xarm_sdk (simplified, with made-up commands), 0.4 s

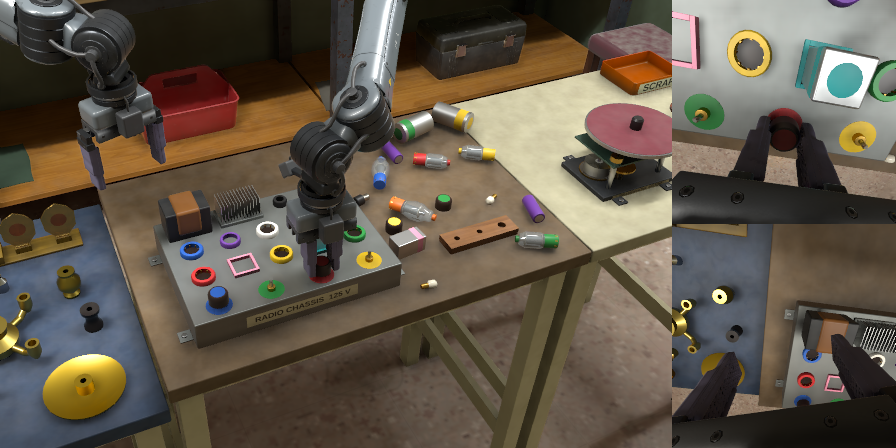R 135 -150 199, 0 0 -100, -29 96 0, 94. L 336 87 76, 0 0 -100, 2 100 0, 29. Base. Camera 1128 -274 880, -69 34 -64, 42 91 2
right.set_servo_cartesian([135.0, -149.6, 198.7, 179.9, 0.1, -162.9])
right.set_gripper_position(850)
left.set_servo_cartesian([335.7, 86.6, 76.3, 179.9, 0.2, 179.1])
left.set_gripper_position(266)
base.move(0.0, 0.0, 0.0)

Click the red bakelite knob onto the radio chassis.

right.set_servo_cartesian([135.0, -149.8, 198.7, 179.9, 0.1, -162.9])
left.set_servo_cartesian([336.1, 86.5, 69.0, 180.0, 0.3, 179.1])
left.set_gripper_position(0)
base.move(0.2, -0.2, 0.0)
